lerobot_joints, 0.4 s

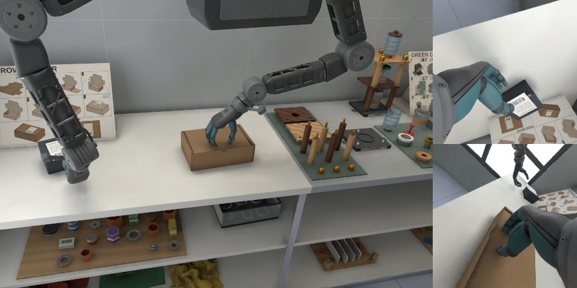R joints -9 35 -76 111 3 -38 -11, 75 24 89, 6 0 -100, 7 100 1, 39, tips 15 19 124, 21 74 125, 4 74 125, -12 75 122. L joints -22 73 -76 88 -73 -55 -16, 120 538 85, 97 20 -17, 17 3 99, 49, tips 15 -15 125, 21 -79 125, 4 -79 125, -12 -80 122. Torso joints 610. Base. Camera -872 456 762, 77 -33 -55, -37 -93 5
{"right_j1.pos": -8.9, "right_j2.pos": 34.6, "right_j3.pos": -75.6, "right_j4.pos": 111.0, "right_j5.pos": 2.7, "right_j6.pos": -38.0, "right_j7.pos": -10.7, "right_grip.pos": 41, "right_thumb_x.pos": 14.9, "right_thumb_y.pos": 19.3, "right_thumb_z.pos": 124.3, "right_index_x.pos": 21.0, "right_index_y.pos": 73.6, "right_index_z.pos": 125.3, "right_middle_x.pos": 4.1, "right_middle_y.pos": 74.0, "right_middle_z.pos": 124.9, "right_ring_x.pos": -12.4, "right_ring_y.pos": 75.2, "right_ring_z.pos": 121.6, "left_j1.pos": -21.7, "left_j2.pos": 72.8, "left_j3.pos": -76.3, "left_j4.pos": 88.3, "left_j5.pos": -72.7, "left_j6.pos": -54.7, "left_j7.pos": -16.5, "left_grip.pos": 51, "left_thumb_x.pos": 15.1, "left_thumb_y.pos": -14.7, "left_thumb_z.pos": 124.6, "left_index_x.pos": 21.1, "left_index_y.pos": -78.8, "left_index_z.pos": 125.4, "left_middle_x.pos": 4.2, "left_middle_y.pos": -78.8, "left_middle_z.pos": 125.2, "left_ring_x.pos": -12.1, "left_ring_y.pos": -80.0, "left_ring_z.pos": 121.8, "t1.pos": 610.3, "forward.pos": 0.0, "left.pos": 0.0, "turn_left.pos": 0.0}

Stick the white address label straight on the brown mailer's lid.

{"right_j1.pos": -9.1, "right_j2.pos": 34.7, "right_j3.pos": -75.5, "right_j4.pos": 110.1, "right_j5.pos": 2.4, "right_j6.pos": -37.0, "right_j7.pos": -10.6, "right_grip.pos": 44, "right_thumb_x.pos": 16.0, "right_thumb_y.pos": 16.6, "right_thumb_z.pos": 125.2, "right_index_x.pos": 21.2, "right_index_y.pos": 74.3, "right_index_z.pos": 124.8, "right_middle_x.pos": 4.1, "right_middle_y.pos": 74.2, "right_middle_z.pos": 124.9, "right_ring_x.pos": -12.4, "right_ring_y.pos": 75.4, "right_ring_z.pos": 121.6, "left_j1.pos": -19.2, "left_j2.pos": 73.0, "left_j3.pos": -74.7, "left_j4.pos": 88.0, "left_j5.pos": -71.3, "left_j6.pos": -50.7, "left_j7.pos": -17.6, "left_grip.pos": 34, "left_thumb_x.pos": 15.3, "left_thumb_y.pos": -23.1, "left_thumb_z.pos": 124.5, "left_index_x.pos": 21.1, "left_index_y.pos": -70.6, "left_index_z.pos": 124.9, "left_middle_x.pos": 4.3, "left_middle_y.pos": -71.5, "left_middle_z.pos": 125.1, "left_ring_x.pos": -12.1, "left_ring_y.pos": -69.7, "left_ring_z.pos": 121.8, "t1.pos": 609.8, "forward.pos": 0.0, "left.pos": 0.2, "turn_left.pos": 0.0}
